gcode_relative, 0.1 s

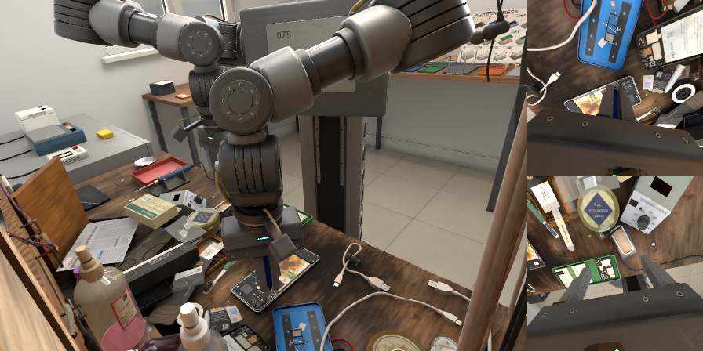R 370 -140 92, 0 0 -100, -41 -91 0, 88. L 590 44 43, 0 0 -100, 49 -87 0, 8. Base. Camera 912 215 425, -80 -39 -47, -38 92 -11

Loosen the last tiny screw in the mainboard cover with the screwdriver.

T2 G91 G1 X0.0 Y0.0 Z0.0 A0.0 B-0.1 C13.2 S0.2
